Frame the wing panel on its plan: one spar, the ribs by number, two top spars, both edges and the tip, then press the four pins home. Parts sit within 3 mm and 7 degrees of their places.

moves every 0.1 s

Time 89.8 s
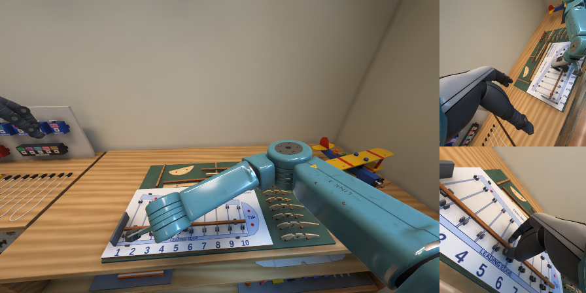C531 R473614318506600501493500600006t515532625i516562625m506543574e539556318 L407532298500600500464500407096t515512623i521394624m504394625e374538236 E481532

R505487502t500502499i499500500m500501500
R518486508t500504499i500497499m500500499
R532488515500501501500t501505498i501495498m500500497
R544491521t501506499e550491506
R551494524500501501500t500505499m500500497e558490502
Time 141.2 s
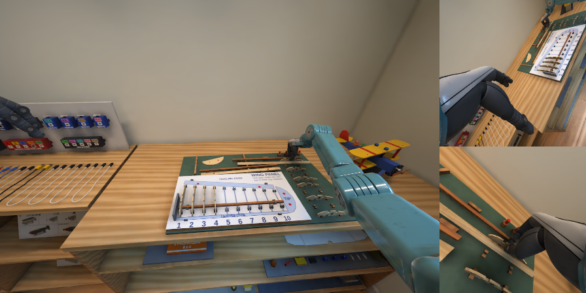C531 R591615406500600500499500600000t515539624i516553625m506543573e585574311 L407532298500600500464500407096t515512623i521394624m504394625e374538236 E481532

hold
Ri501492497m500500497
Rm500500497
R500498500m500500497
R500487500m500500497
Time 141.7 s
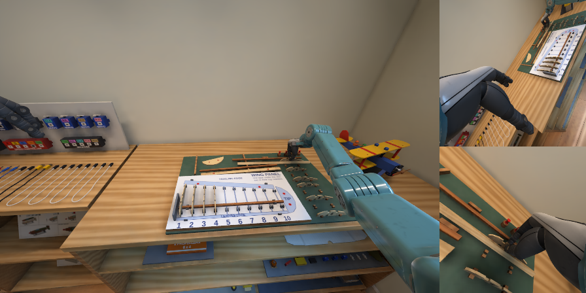C531 R591614405500600500499500600000t515539623i517553625m506543569e585574311 L407532298500600500464500407096t515512623i521394624m504394625e374538236 E481532

R498475499500499500500
R488475491501494500500m500500497
R475482481501487500500
R463490471500481500500
R455492465501476501500i501493498m500501498
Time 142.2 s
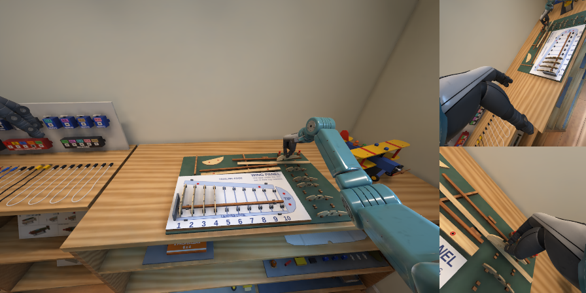C531 R579604396500600502478498597000t515539623i517552625m506543565e589579306 L407532298500600500464500407096t515512623i521394624m504394625e374538236 E481532

R451494462501474501500
R451495462501474501500
R450497463500474501500t501508498m500501498
R450498463500474501500
R450498462500474502500
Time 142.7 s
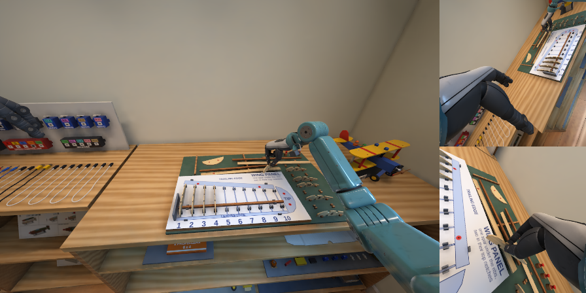C531 R553602376498600504436496576000t515539624i516553626m506545563e591588299 L407532298500600500464500407096t515512623i521394624m504394625e374538236 E481532

R450498462500474502500
R450499463501474502500
R450500463501473502500
R450500463500473502500
R451501463500474502500
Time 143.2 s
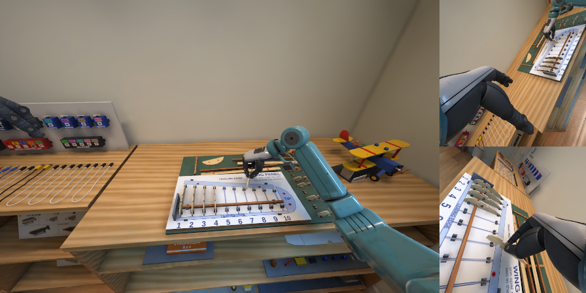C531 R526601356494600504408493538000t515540624i516553626m506545562e586593298 L407532298500600500464500407096t515512623i521394624m504394625e374538236 E481532

R451503464500475502500
R453504465500475502500
R460506470500479501500
R470509477499484501500e480508500
R484511488499491501500
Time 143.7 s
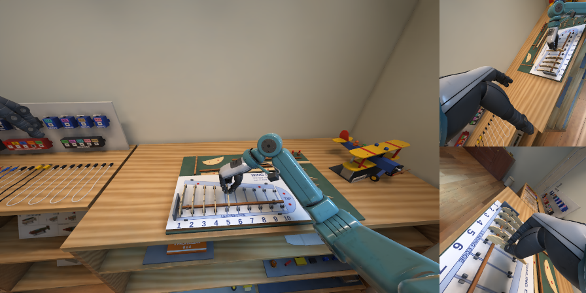C531 R506605341491600501400491501000t515540624i516553626m506545562e575597300 L407532298500600500464500407096t515512623i521394624m504394625e374538236 E481532

R495511496
R500507500
hold
hold
hold
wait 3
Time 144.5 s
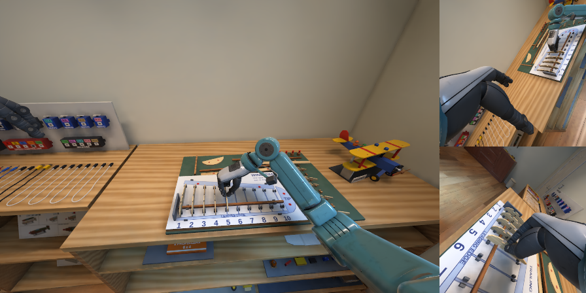C531 R505607340491600501400491500000t515540624i516553626m506545562e574598298 L407532298500600500464500407096t515512623i521394624m504394625e374538236 E481532

R500503500
R500506500499501501500
R500506500
R500504500
hold
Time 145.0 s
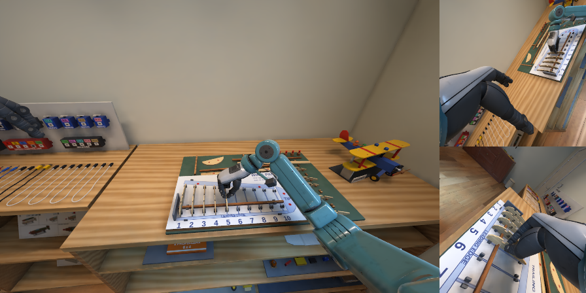C531 R505609340490599500401490501000t515540624i516553626m506545562e574599297 L407532298500600500464500407096t515512623i521394624m504394625e374538236 E481532

R500502499
R500502498
R500503498
R500502499
R500503501
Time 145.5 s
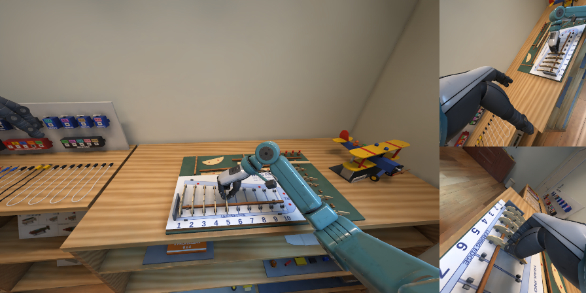C531 R505610340490600500401490501000t515540624i516553626m506545562e575600297 L407532298500600500464500407096t515512623i521394624m504394625e374538236 E481532

R500503501
R500502501
R500501500
hold
hold
Rt501504499i501496499
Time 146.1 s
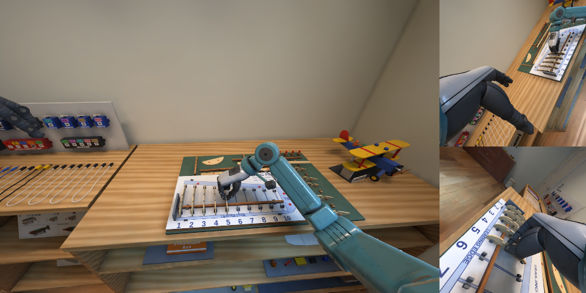C531 R505611340490600500401490501000t515540624i516553626m506545562e575600297 L407532298500600500464500407096t515512623i521394624m504394625e374538236 E481532

Rt501500500i500499500
Rt500499500i500501500
Rt500498500i500501500
Rt500498500i500502500
Rt500497500i499503500
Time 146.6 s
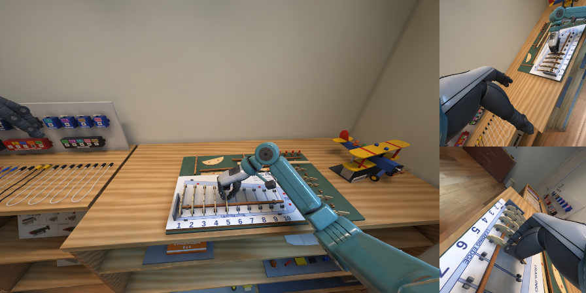C531 R505611340490600500401490501000t515537624i516555626m506545562e575600297 L407532298500600500464500407096t515512623i521394624m504394625e374538236 E481532

Rt500495500i499506499m500499504
Rt500496500
Rt500498500m500499508
Rm500500505
Rm500501504
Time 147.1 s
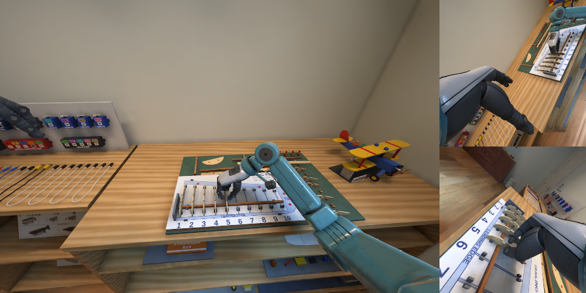C531 R505611340490600500401490501004t515533624i516561625m507544570e575600297 L407532298500600500464500407096t515512623i521394624m504394625e374538236 E481532

Rm500500502
Rm500500502
Rm500500502
Rm500500502
R500494500
R500483500m500500501
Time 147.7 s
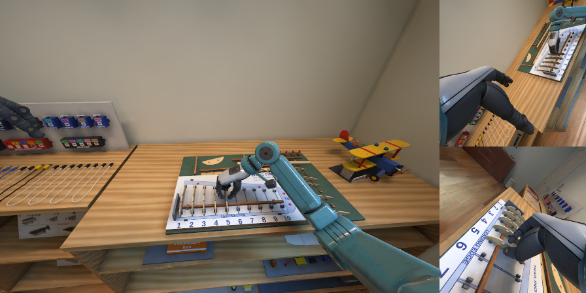C531 R505609340490600500400490501004t515533624i516561625m507544573e575600297 L407532298500600500464500407096t515512623i521394624m504394625e374538236 E481532

R508478499500503500500m500499501
R521481498500510499500
R535489495499517499500
R545494494500522499500
R550496494500525498500e537504472
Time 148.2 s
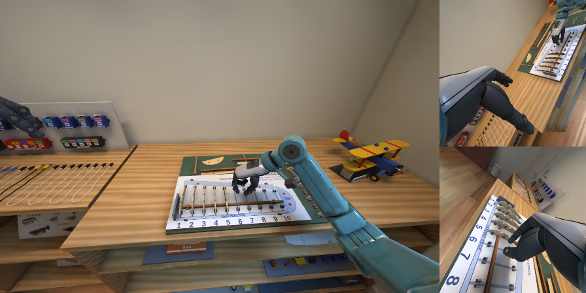C531 R521602338492600503404491528004t515533624i516561625m507543574e585599293 L407532298500600500464500407096t515512623i521394624m504394625e374538236 E481532

R551498493499525498500e535503470
R551500493499525498500e533502468
R552500493499525498500e529502467
R552500494499526498500
R552502494498526498500
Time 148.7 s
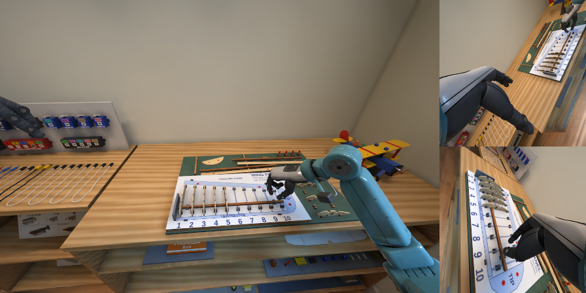C531 R549602335496600504428494569004t515533624i516561625m507543574e602600275 L407532298500600500464500407096t515512623i521394624m504394625e374538236 E481532

R552503494498525499500
R551503494498525499500e508506469
R551504493498525498500e503507472
R552505493498526498500
R552507494498526499500
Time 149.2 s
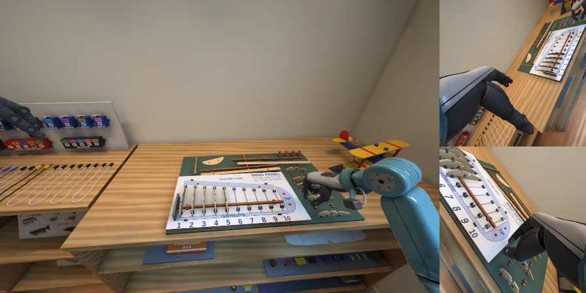C531 R577604331499600502468497595004t515533624i516561625m507543574e607603259 L407533298500600500464500407096t515512623i521394624m504394625e374538236 E481532

R551508495498525499500
R546510495498522499500
R537514495499518499500
R524519497499512499500
R511525499499506499500
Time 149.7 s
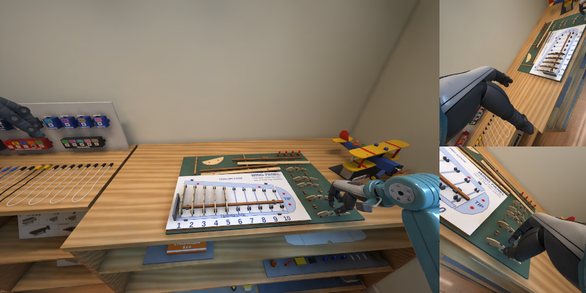C531 R597611329500600500499500600004t515533624i516561625m507543574e605606249 L407533298500600500464500407096t515512623i521394624m504394625e374538236 E481532

R502523500
R500512500500500500500
hold
hold
R499500500
hold
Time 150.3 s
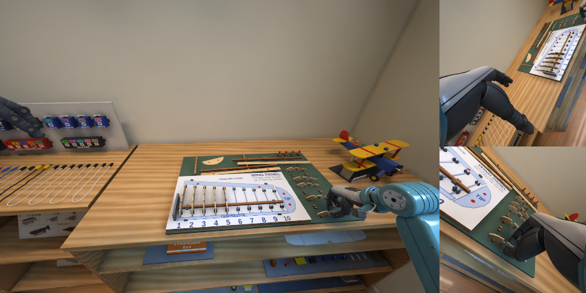C531 R597616329500600500500500600004t515533624i516561625m507543574e603607246 L407532298500600500464500407096t515512623i521394624m504394625e374538236 E481532

hold
hold
R500500501t500504500i500497500
hold
R500500501501500499500t500504500i500496500
Rt500504500i500496500
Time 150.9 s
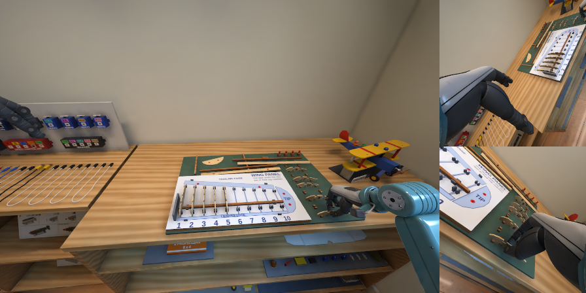C531 R597616329501600501500499600000t515537624i516557625m507543574e603607246 L407533298500600500464500407096t515512623i521394624m504394625e374538236 E481532

hold
Rt500503500i501496500
Rt500504500i501496500
Rt500499500i500498500
R500498500t500504498i500496498m500500499
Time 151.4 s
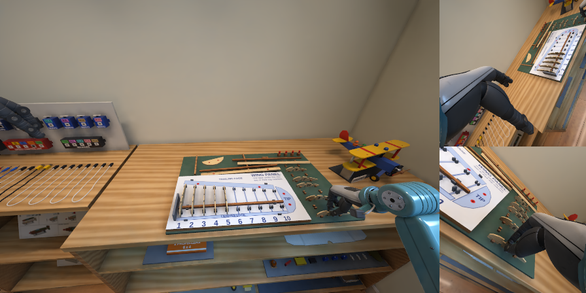C531 R597615329501600501500499600000t515539625i516555626m507543574e603607245 L407533298500600500464500407096t515512623i521394624m504394625e374538236 E481532

R500487500t501507497i501493497m500500497
R498475500500498500500t501509497i501493497
R488476502500493500500m500500497
R475483504500487500500m500500497
R464489505501480501500i501493497m500500497
